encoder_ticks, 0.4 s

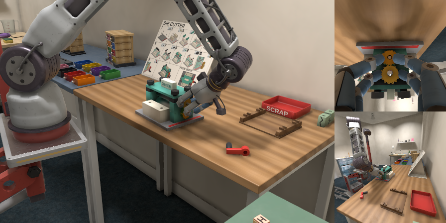R joints 33 41 105 35 71 117, 733 -127 891, -9 70 -71, -99 -13 0, 14, tips 18 -17 142, 18 12 142, -18 22 146, -18 -23 146. Torso joints 383. Base. Camera 181 -938 1279, 46 80 -38, 87 -50 0
2425,2514,3239,2442,2854,3379,14,18,-17,142,18,12,142,-18,22,146,-18,-23,146,383,0,0,2048

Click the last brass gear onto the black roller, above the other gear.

2426,2514,3238,2442,2854,3379,0,18,0,135,18,-9,131,-18,-17,125,-18,16,125,383,0,0,2048
